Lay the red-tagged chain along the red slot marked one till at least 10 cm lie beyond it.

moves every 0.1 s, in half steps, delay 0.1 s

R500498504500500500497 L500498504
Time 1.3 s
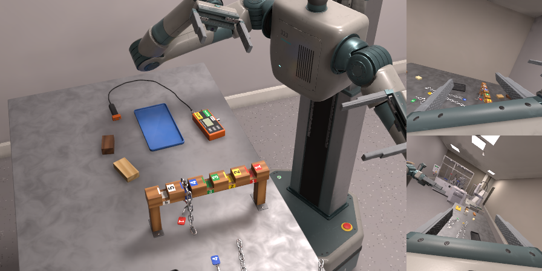C540 R512694575519507402409464479128e446751659 L586715505404507474473459587128e670792529

R496508500504502498500
R490524496512504497494
R484548489522508495500
R477570483530512491495
R471584481537514490500
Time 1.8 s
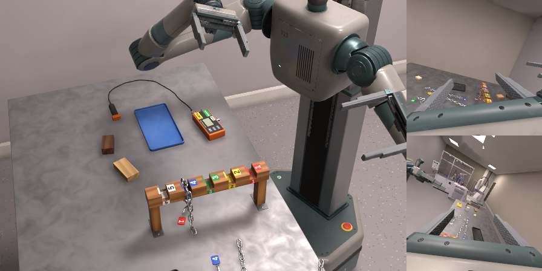C540 R510701573516517403407469480114e445751659 L585715505404507474473459587128e670792529

R469590479541516490492
R467592478541516490500
R467594478538516492491
R463602474536514492500
R461612472534514492491
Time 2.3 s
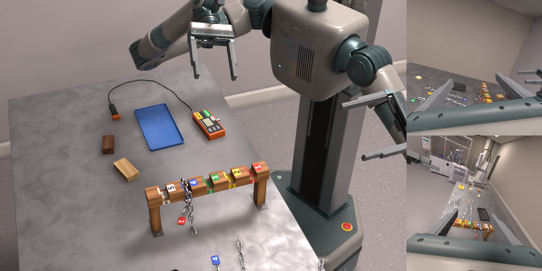C540 R503721567508542410403482483097e446751659 L586715505404507474473459587128e670792529

R459620468532514492500
R457622468530512491491
R457622468528512493500
R457622468526510493490
R457622468526510493500
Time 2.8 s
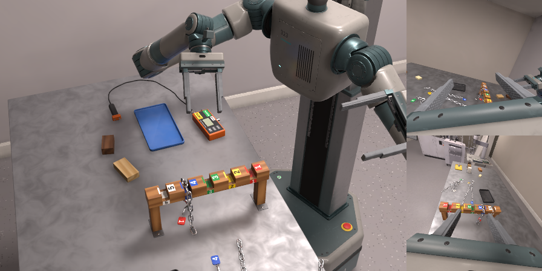C540 R494746560504561421401491489069e448761659 L585715505404507474473459587128e670792529

R459622468526510493491
R459622468524510493500
R459622468522510495493
R459618468520510495500
R461612470518508495497
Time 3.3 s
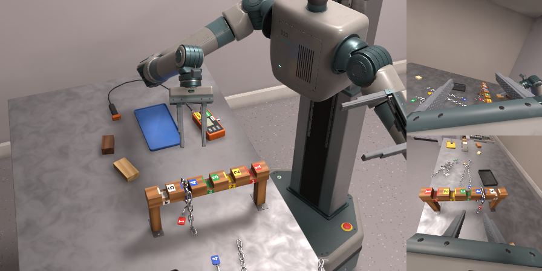C540 R485773552502574433400498494053e452771660 L585715505404507474473459587128e670792529

R467592474516508497500
R475572483512506499500
R484542489
R492520498504502500500
hold
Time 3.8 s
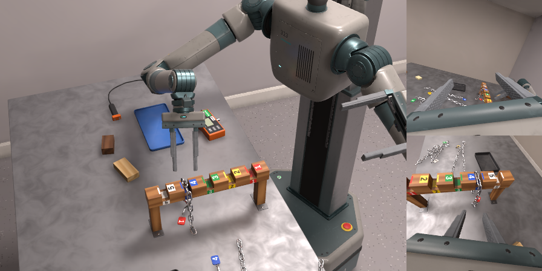C540 R480787548501580440400500498050e454775659 L585715505404507474473459587128e670792529

R500500502
hold
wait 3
R502496504
R502494506
hold
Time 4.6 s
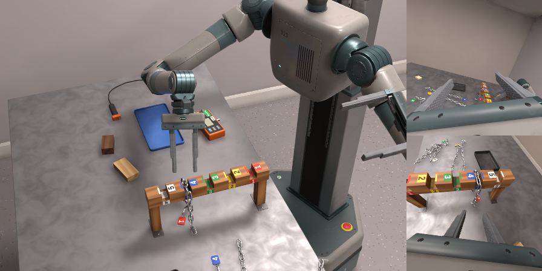C540 R480787548501580440400500498050e454775658 L585715505404507474473459587128e670792529

hold
hold
R500500502
R500508494
R503520482500500500495
R506538464
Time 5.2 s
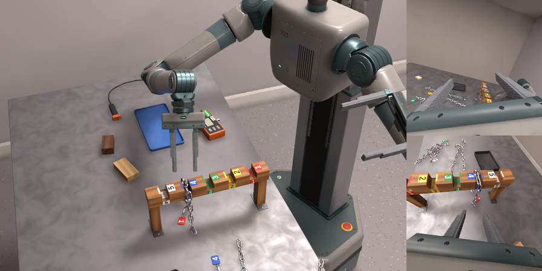C540 R480788548501580440400500498048e455775658 L585715505404507474473459587128e670792529

R506552452500500500497
R505558446
R507554444
R504546448
R504538452
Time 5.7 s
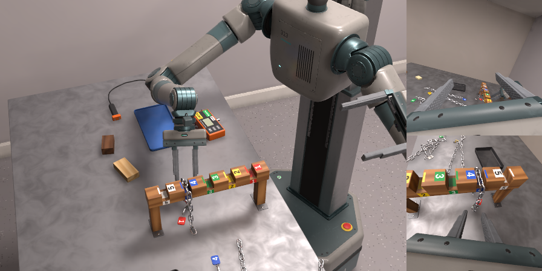C540 R481799537501580440400500498042e460779651 L585715505404507474473459587128e670792529

R502528458498500500500
R502522466
R501512478
hold
hold
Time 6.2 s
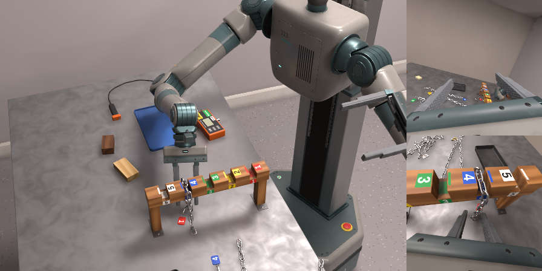C540 R481804529502580440400500498042e463781647 L585715505404507474473459587128e670792529

R500498502500500500460
R500498504500500500460
R500498502500500500460
hold
hold
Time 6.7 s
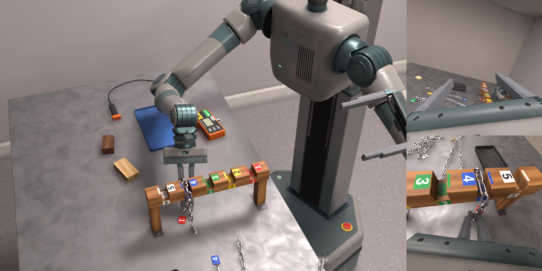C540 R481804529501580440400500498014e463780647 L585715505404507474473459587128e670792529

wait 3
R498490510
R493482516
R489466526
R489452530
R487436529502500500500
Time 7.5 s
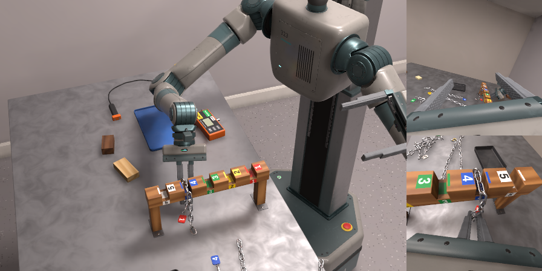C540 R480801531501580440400500498014e461779649 L585715505404507474473459587128e670792529

R487424527
R487408527
R489396528
R491382524e481438485
R493374514
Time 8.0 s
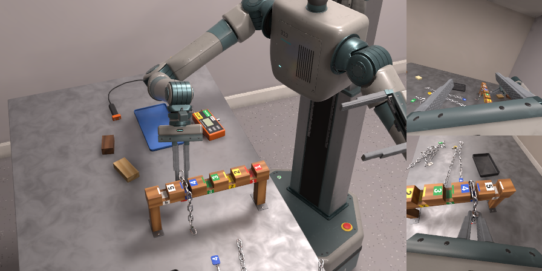C540 R478784536501580441400500498014e456768648 L585715505404507474473459587128e670792529

R500374494
R507378474
R516386457
R520392447496500500500
R529400435494500502500
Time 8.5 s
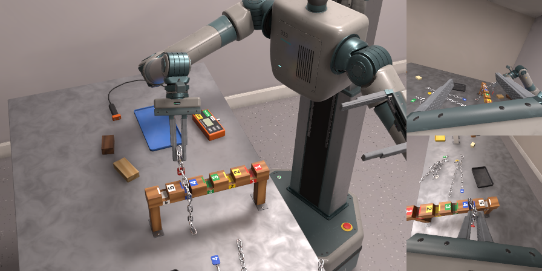C540 R478759532502581441400500498014e456751637 L585715505404507474473459587128e670792529

R537406430
R553420430494500502500
R569436437494500500500e551456432
R580452450
R588460460
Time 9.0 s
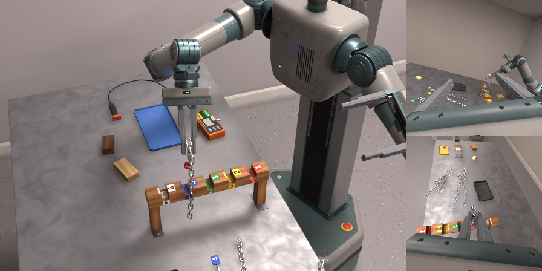C540 R490741517502579438400500498014e466738623 L586715505404507474473459587128e670792529

R601468477
R614476493500500500500
R624484510502500500500
R623490522
R611494525502500500500e529476471
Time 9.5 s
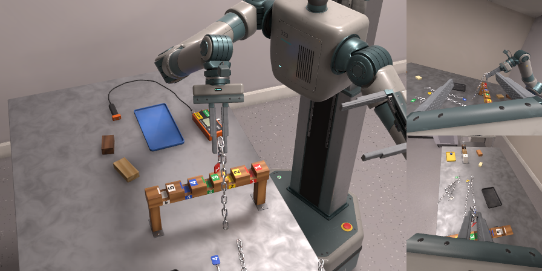C540 R511737514501579439400500498014e475733613 L586715505404507474473459587128e670792529

R597498527e523474481
R581498524e523472481
R571498521502498498500e519474485
R557498517e515472489 Le498502502
R541498514e506472496
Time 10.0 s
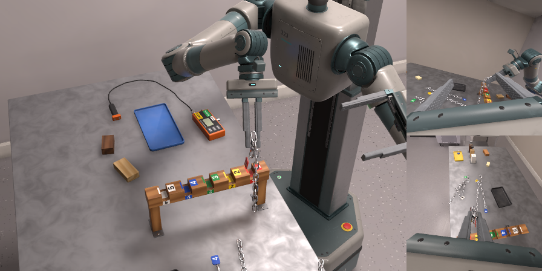C540 R530737518501580440400500498014e479727610 L585714505404507474473459587128e669791530

R526500511
R512496507500500500500
hold
hold
hold
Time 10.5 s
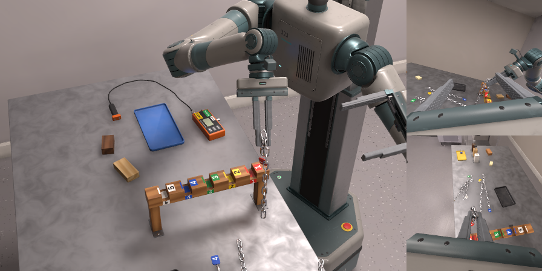C540 R534737519501580440400500498014e479725610 L585715505404507474473459587128e670791529

hold
hold
hold
R500496504
hold
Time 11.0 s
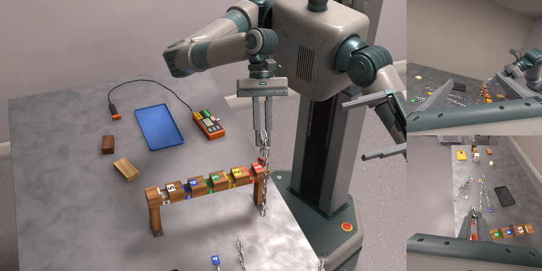C540 R534737519501580440400500498014e479725610 L585715505404507474473459587128e670792529

hold
hold
hold
hold
hold
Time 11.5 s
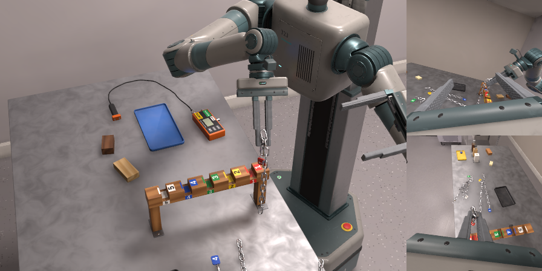C540 R534737519501580440400500498014e479725610 L585715505404507474473459587128e670792529

hold
hold
hold
hold
hold
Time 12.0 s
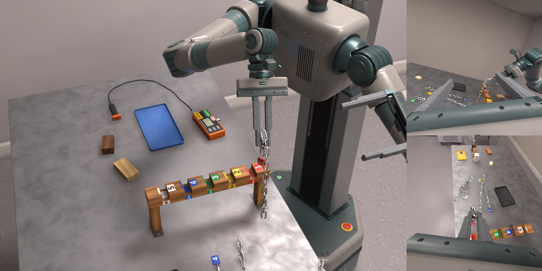C540 R534737519501580440400500498014e479725610 L585715505404507474473459587128e670792529

hold
hold
hold
hold
hold
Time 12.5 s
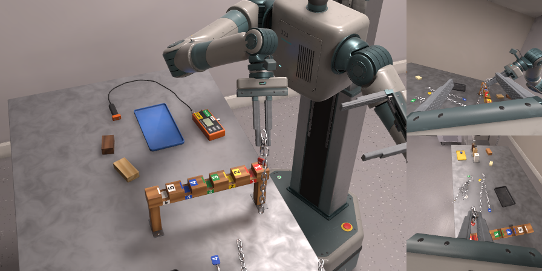C540 R534737519501580440400500498014e479725610 L585715505404507474473459587128e670792529

hold
hold
hold
hold
hold
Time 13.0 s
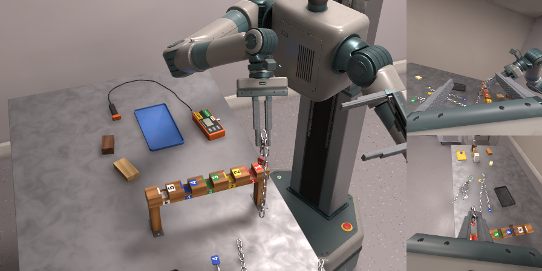C540 R534737519501580440400500498014e479725610 L585715505404507474473459587128e670792529

hold
hold
hold
hold
hold
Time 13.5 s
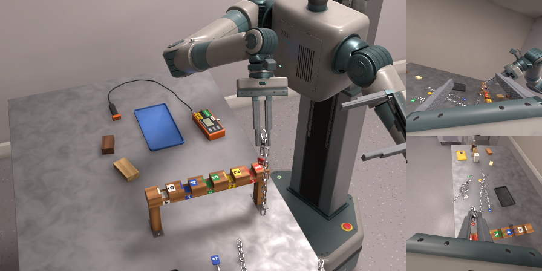C540 R534737519501580440400500498014e479725610 L585715505404507474473459587128e670792529

hold
hold
hold
hold
hold
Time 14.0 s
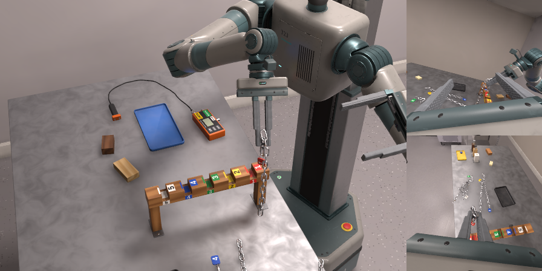C540 R534737519501580440400500498014e479725610 L585715505404507474473459587128e670792529

hold
R498512510
R493528522
R484548541502500500500
R477558563
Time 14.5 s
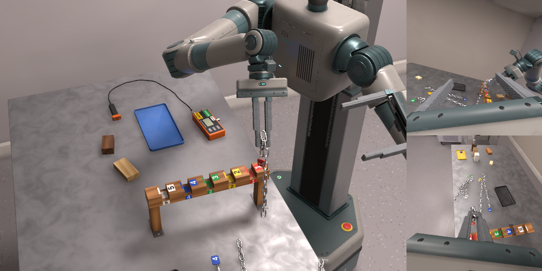C540 R534740521501580440400500498014e477728612 L586715505404507474473459587128e670792529

R472552581504500500500
R470540593506500500500
R469526599
R471524601506500500500e441498561
R473538597506500500500e443504563
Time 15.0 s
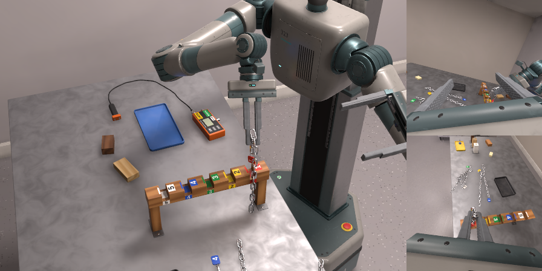C540 R528750538501581442400500498014e466735622 L585715505404507474473459587128e670792529

R474556589506500498500e451520562
R476574581506500498500
R479586573
R481596563504500500500
R486602551
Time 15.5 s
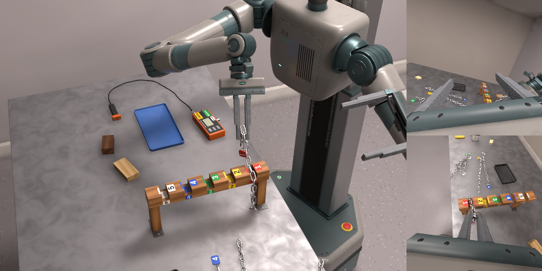C540 R522763555501583444400500498014e457744635 L585715505404507474473459587128e669792529

R492608534
R497610518502500500500
R500602504
R504590490
R509578480
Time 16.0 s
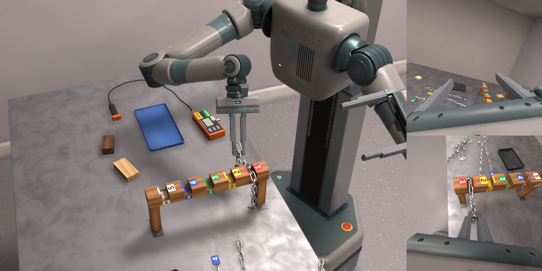C540 R521786559501584446400500498014e456760643 L585715505404507474473459587128e669792529

R511568474498500500500
R509558472
R509546476
R505528484498500500500
hold
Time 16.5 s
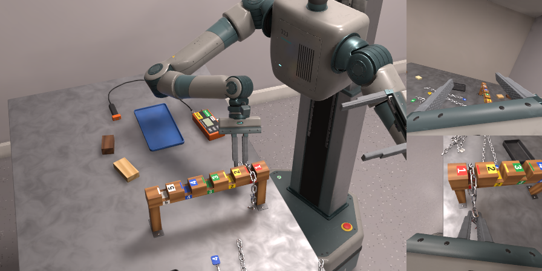C540 R523799554501584445400500498014e460769642 L585715505404507474473459587128e669792529

hold
hold
hold
hold
hold
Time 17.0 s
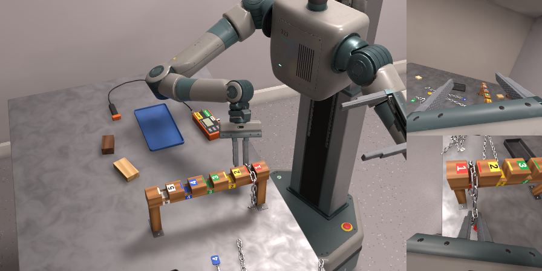C540 R523800553501583445400500498014e460769642 L585715505404507474473459587128e669792529

hold
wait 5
R502498502498500500520
hold
hold
R500500504500500500500
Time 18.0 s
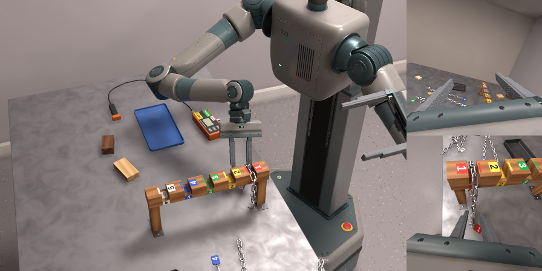C540 R523800553501583444400500498034e460769642 L585715505404507474473459587128e669792529

R498498504500500500504
R495492512
R493484522500500500507
R490470538
R488458549500500500507
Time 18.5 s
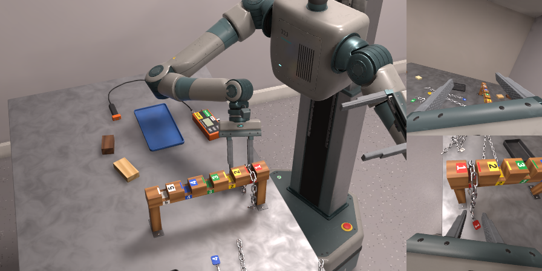C540 R522799555501583445400500498045e458768644 L585715505404507474473459587128e669792529

R483440557
R481428563500500500505e465450524
R483420561
R483420557500500500503
R488434547
